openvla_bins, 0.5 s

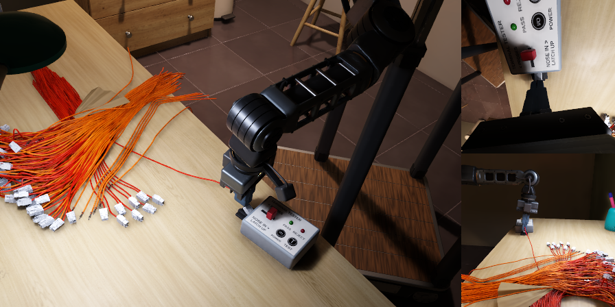R 25 83 863, -6 58 81, -63 61 -48, 1. Camera 697, 10 -72 -69

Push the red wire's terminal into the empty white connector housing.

128 127 128 124 128 123 0
